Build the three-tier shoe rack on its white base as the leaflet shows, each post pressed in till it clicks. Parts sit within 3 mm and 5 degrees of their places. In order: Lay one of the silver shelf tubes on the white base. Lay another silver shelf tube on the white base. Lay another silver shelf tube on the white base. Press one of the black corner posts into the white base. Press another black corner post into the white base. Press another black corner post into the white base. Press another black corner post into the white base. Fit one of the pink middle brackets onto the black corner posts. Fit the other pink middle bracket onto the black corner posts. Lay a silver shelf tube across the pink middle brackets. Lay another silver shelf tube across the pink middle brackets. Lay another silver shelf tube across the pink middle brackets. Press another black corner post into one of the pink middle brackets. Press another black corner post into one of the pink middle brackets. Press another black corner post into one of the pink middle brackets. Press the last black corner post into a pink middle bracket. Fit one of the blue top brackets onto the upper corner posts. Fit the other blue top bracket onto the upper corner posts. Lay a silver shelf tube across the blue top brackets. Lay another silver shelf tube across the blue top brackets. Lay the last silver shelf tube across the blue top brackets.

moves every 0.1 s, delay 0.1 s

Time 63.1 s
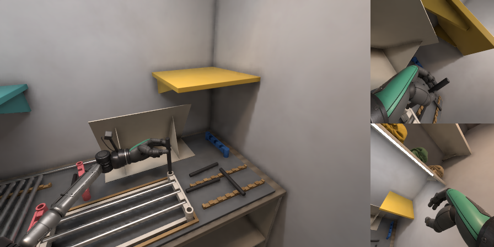C526 R552435292492576564490436576027t515526624i524568625m506568625r490540567l479539559e596488229 L474589377597499475475499403011t515466624i523440624m507441624r490457556l478458551e409590283 E522523

L499503500502500500500
L499504500502500500500
L500504500
L500504500
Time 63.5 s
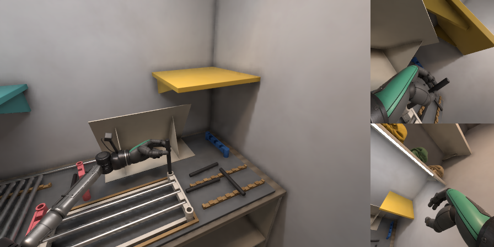C526 R552435292492577564490436576027t515526624i524568625m506568625r490540567l479539559e596488229 L474590377597500475475501403011t515466624i523440624m507441624r490457556l478458551e410590283 E522523

L500504500
L500504500
L500504500
L500504500
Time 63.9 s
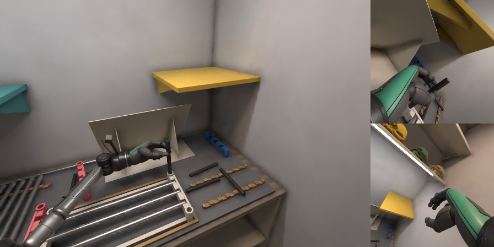C526 R552435292492577564490436576027t515526624i524568625m506568625r490540567l479539559e596488229 L474592377597500475475501403011t515466624i523440624m507441624r490457556l478458551e411591283 E522523

L500503500
hold
hold
hold
L500502499t503472488i498513495m498513494r500500501l501501501
